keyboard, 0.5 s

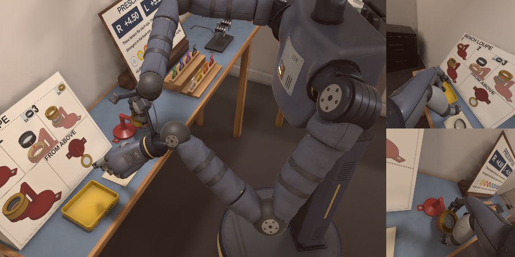R -177 803 901, 0 100 -1, -43 1 90, 67, tips 15 6 124, 24 87 125, 6 87 125, -10 40 62, -22 40 56. L -231 736 663, -56 64 53, 68 0 73, 41, tips 15 -8 124, 16 -85 125, 6 -44 74, -10 -40 66, -22 -39 60. Base. Camera 1702, 0 69 73, 100 0 0

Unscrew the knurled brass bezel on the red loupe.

R> e50 x1 ring 0 0 3 little 0 0 1 L> x1
